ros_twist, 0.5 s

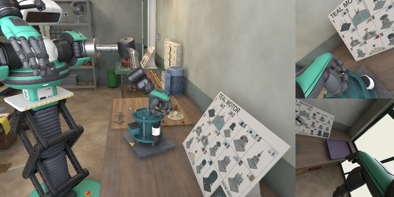R 461 -213 424, 0 0 -100, 100 0 0, 96, tips 15 -12 123, 21 106 124, 4 106 125, -13 107 122, -28 104 102. L 608 216 153, 1 1 -100, -58 -81 -1, 1, tips 18 -34 106, 19 -56 107, 7 -44 64, -10 -41 58, -22 -41 52. Base. Camera 1041 -469 539, -56 75 -35, 80 60 0

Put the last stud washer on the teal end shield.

right_twist: {linear: {x: 0.000, y: 0.000, z: 0.000}, angular: {x: 0.00, y: 0.00, z: 0.00}}
right_gripper: {position: 0.096}
right_thumb: {thumb_x: 0.000, thumb_y: 0.000, thumb_z: 0.000}
right_index: {index_x: 0.000, index_y: 0.000, index_z: 0.000}
right_middle: {middle_x: 0.000, middle_y: 0.000, middle_z: 0.000}
right_ring: {ring_x: 0.000, ring_y: 0.000, ring_z: 0.000}
right_little: {little_x: 0.000, little_y: 0.000, little_z: 0.000}
left_twist: {linear: {x: 0.000, y: 0.000, z: 0.000}, angular: {x: 0.00, y: 0.00, z: 0.00}}
left_gripper: {position: 0.015}
left_thumb: {thumb_x: -0.002, thumb_y: 0.019, thumb_z: 0.002}
left_index: {index_x: -0.004, index_y: -0.019, index_z: 0.001}
left_middle: {middle_x: 0.000, middle_y: 0.000, middle_z: 0.012}
left_ring: {ring_x: 0.002, ring_y: 0.004, ring_z: 0.006}
left_little: {little_x: 0.001, little_y: 0.002, little_z: 0.005}
cmd_vel: {linear: {x: 0.000, y: 0.000}, angular: {z: 0.000}}
